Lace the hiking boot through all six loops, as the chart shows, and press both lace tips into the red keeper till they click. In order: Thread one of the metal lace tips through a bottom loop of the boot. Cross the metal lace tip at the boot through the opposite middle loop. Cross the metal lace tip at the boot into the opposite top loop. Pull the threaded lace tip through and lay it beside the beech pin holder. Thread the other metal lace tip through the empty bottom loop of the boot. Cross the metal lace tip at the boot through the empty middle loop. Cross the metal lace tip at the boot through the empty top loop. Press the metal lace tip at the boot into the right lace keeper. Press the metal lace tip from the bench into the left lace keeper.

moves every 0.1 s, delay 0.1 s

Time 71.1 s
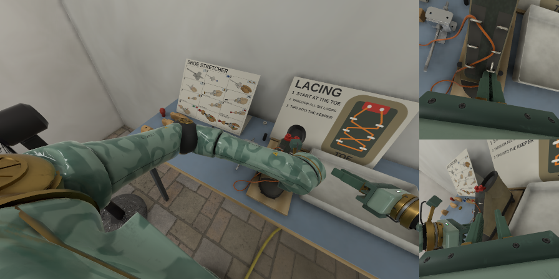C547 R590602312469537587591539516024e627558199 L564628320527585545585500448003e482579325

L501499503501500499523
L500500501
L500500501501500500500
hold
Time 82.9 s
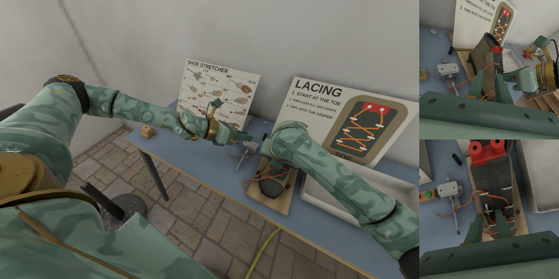C547 R558621334522590538586501448026e588583256 L534603345592538512527461412024e416555333

R504499502491500505500
R504496505
R505495507504500498500
R505494508513500492500
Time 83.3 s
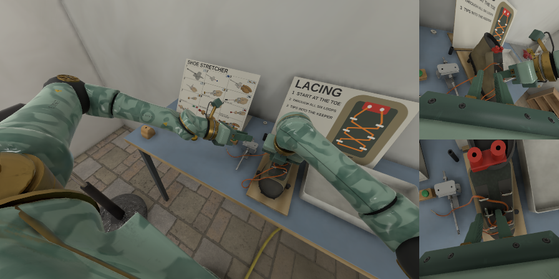C547 R559620335518593531586500448026e586580257 L534603345592538512527461412024e416555333

R505494508515500491500
R504495507511500493500
R502497504506500497500
R500499501502500499500
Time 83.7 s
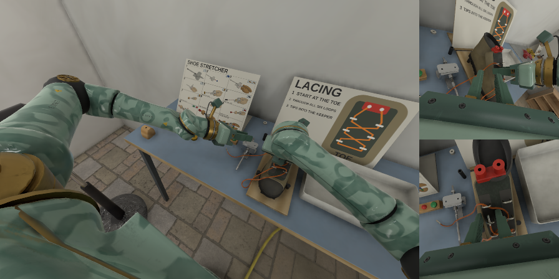C547 R561618338528584547586500448026e588582256 L534603345592538512527461412024e416555333

hold
hold
R501500500
hold
R502501501
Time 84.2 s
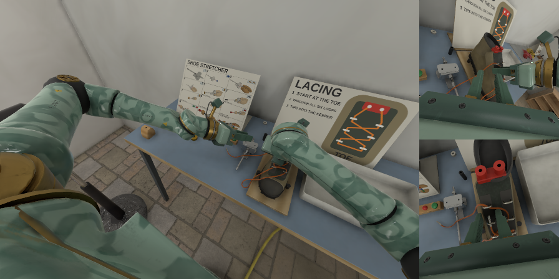C547 R561618339528583547586500448026e588582255 L534603345592538512527461412024e416555333

R501502501
R500500500
hold
hold
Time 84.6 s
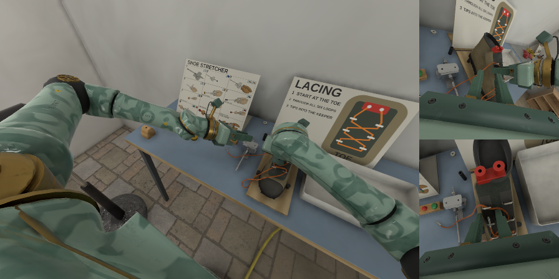C547 R562619339528583547586500448026e588582256 L534603345592538512527461412024e416555334

hold
hold
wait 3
R500499499500500500474
hold
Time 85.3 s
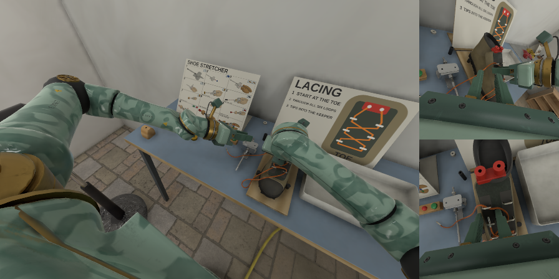C547 R561619339528584547586500448022e588582256 L534603345592538512527461412024e416555334

R501500499
hold
hold
hold
R501497501503500498500
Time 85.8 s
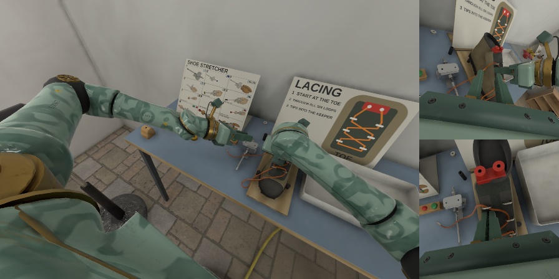C547 R562619339528584547586500448003e588582255 L534603345592538512527461412024e416555333

R501495501507500495500
R500494500512499493500
R499493499515499491500
R499494499517500490500
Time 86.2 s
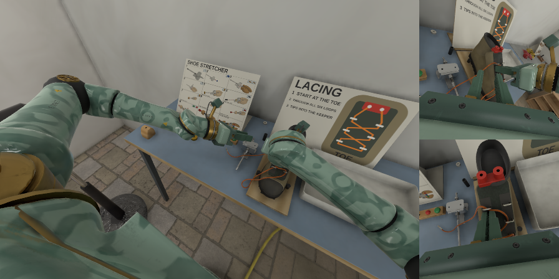C547 R562617339534575557586500449003e589583254 L534603345592538512527461412024e416555333

R499494499517500490500
R499493500515500491500
R500490501513499493500
R502485503512492499500e520489492
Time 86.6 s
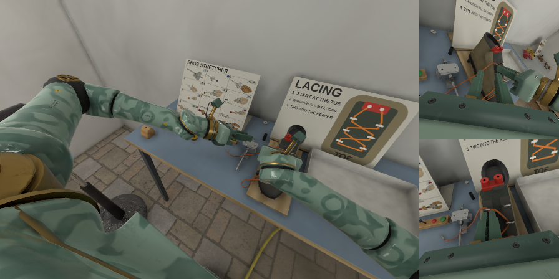C547 R562614339543555572586500449003e590587250 L534603345592538512527461412024e416555333

R502479506511483504500
R503478507509478508500
R502480507507476511500 L504499498500500500522
R501481508506475512500 L522498496501501498500
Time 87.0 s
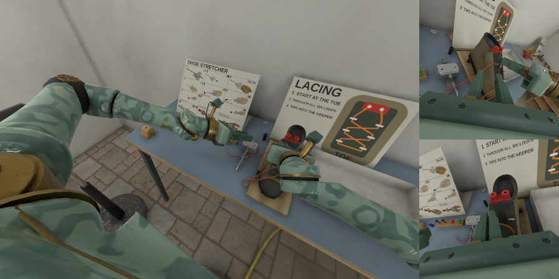C547 R562607342521545587595513471003e601581245 L534603345592538512527461412025e416555333

R501480509506474512500e528472480 L543497493502503497500
R503481509506474511500e523471484 L554496490502503497500
R503480508507477511500e517473489 L551495490501503496500
R502485505505485507500e509483494 L532497493
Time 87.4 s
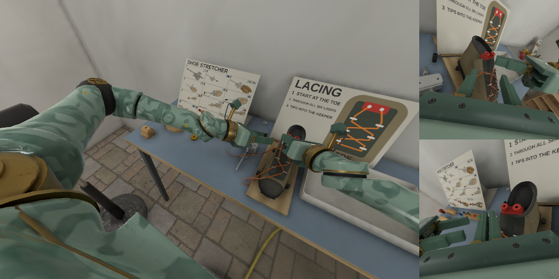C547 R563599345481538591595530508003e613570237 L552602341594534509522462410046e428558337

hold
R500495501501499501500
L499499500
hold
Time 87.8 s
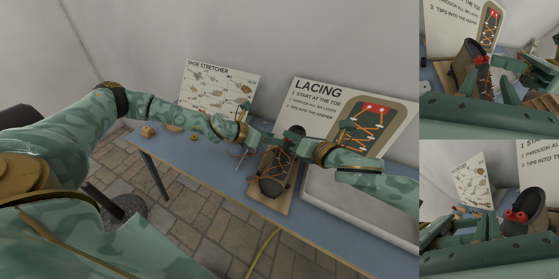C547 R563597346471534590593534517003e616565236 L557602341594532508521462410046e436561339

L501500499501500500468
L506503499
L513507500502500499500
L515507500
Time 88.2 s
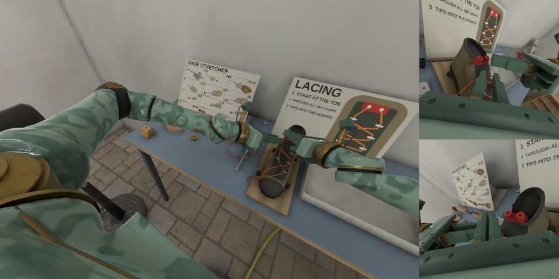C547 R563597346471534590593534517003e616565236 L559603341594532509521463410014e437562339

L511504500
L506500500
hold
L500500500
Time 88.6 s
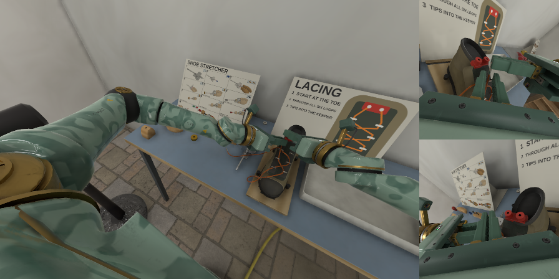C547 R563597346471534590593534517003e615565236 L563604341595531509521464409014e442565338

L499500500500500500486
hold
hold
hold
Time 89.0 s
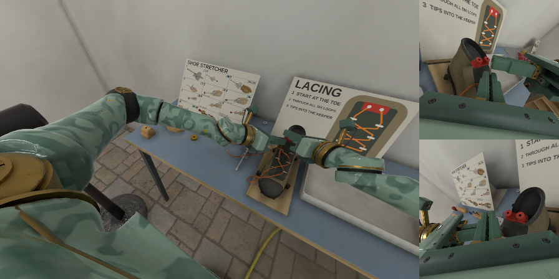C547 R563597346471534590593534517003e615565236 L563605341595531509521463409003e442565338

hold
hold
R500499500500500500517
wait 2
R499500499
R502498494500500500504
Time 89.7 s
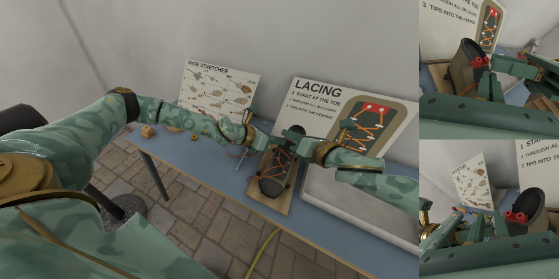C547 R563597346471534590592534517020e615565236 L563605341595531509521464409003e442565338

R510492480
R519491467499500500500 L500499499501496502500
R527501460498499501500 L500500496502487507500
R532511459498499502500 L499502494503480512500e524478506
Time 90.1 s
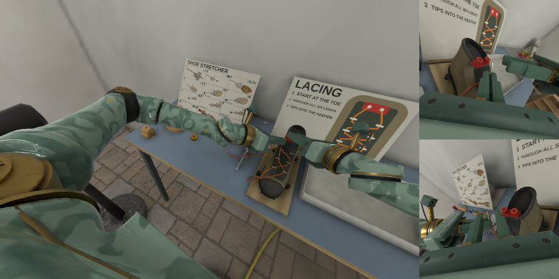C547 R568595338472534590593534516024e620563228 L563605341594532511523464410003e442564338

R535515459498499502500 L498504494503476516500
R535516458497499502500 L497505494503476517500
R535514458498499502500 L496505492501478519500
R529512464498499502500 L496505492497481521500
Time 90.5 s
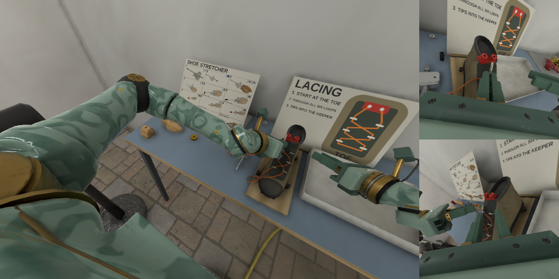C547 R581600321470536588592537516024e626560209 L562606338578549540556476421003e454557340

R516507480 L497505491493485523500
L496505492489488524500e538474492
R500500500 L495506492485492524500
L496505491482496523500
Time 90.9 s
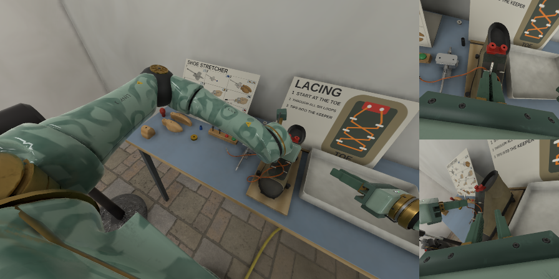C547 R589603312468537587591539516024e627557200 L561609335548573549577492437003e470549338

L497505491480498522500
L497505492480498522500
L496505492480499521500
L496504492483499517500
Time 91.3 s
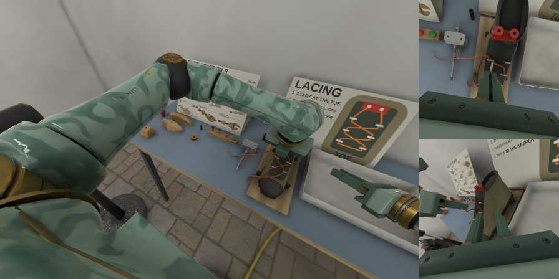C547 R589603312468537587591539516024e627557200 L559611332517595528580502441003e480544334

L498501495490499509500
L499500498497500503500
hold
hold
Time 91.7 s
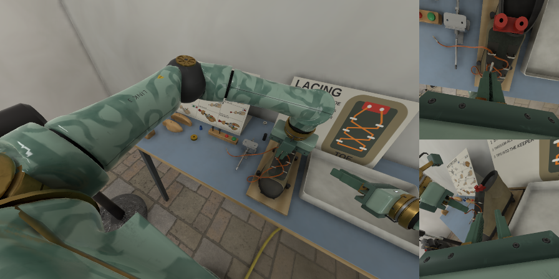C547 R589603312468537587591539516024e627557200 L558612330502599512580506440003e486544331

hold
L512502493502504502500
L523505488503507504500
L521508491502506504500
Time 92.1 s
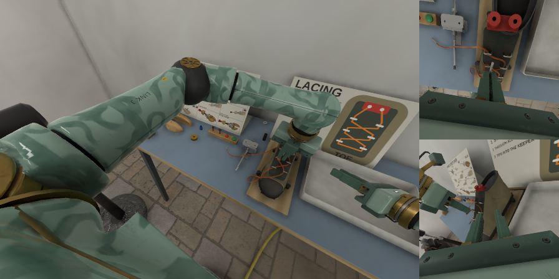C547 R589603312468537587591539516024e628557200 L562613328500599513577508437003e488544330

L512509499501502501500
L506508504500498498500
L505505505499495496500
L506502504500494494500
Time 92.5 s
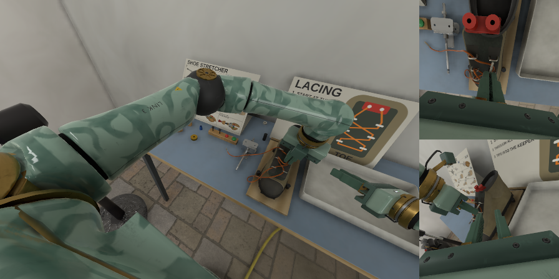C547 R589603312468537587591539516024e627557200 L567617328499599514577509437003e496548325

L505500504502494493500
L503499503504496493500
L502500503506497493500
L502500502508498493500
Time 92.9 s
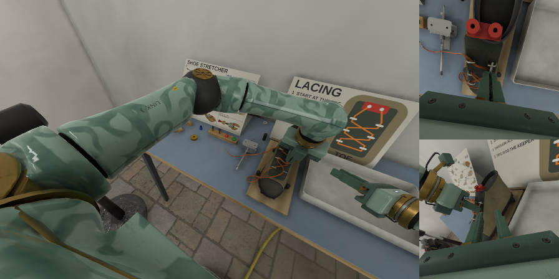C547 R589603312468537587591539516024e627557200 L569617330508598518582504443003e494548326

L502499502508498493500
L503499503507498493500
L503498504507498493500
L504498505508498493500
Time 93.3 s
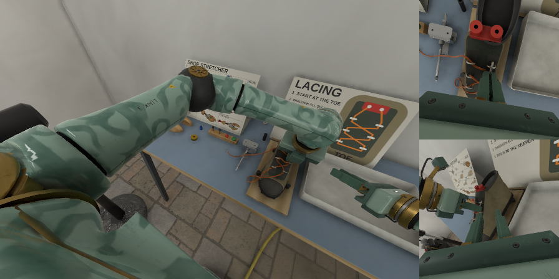C547 R589603312468537587591539516024e628557200 L570618331516594528584502446003e491548328

L504497505508499494500
L502498502505499496500
L500499500502500498516
hold
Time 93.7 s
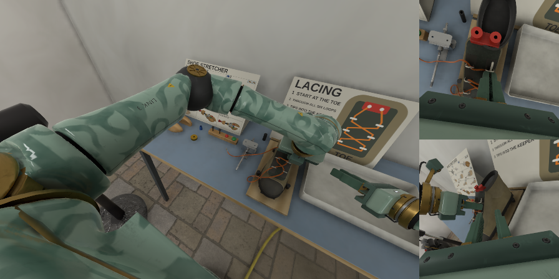C547 R589603312468537587591539516024e627557200 L571617332523590537585500447006e490547329

hold
hold
L499499499
L497496498503500499500
L496493496506500497507
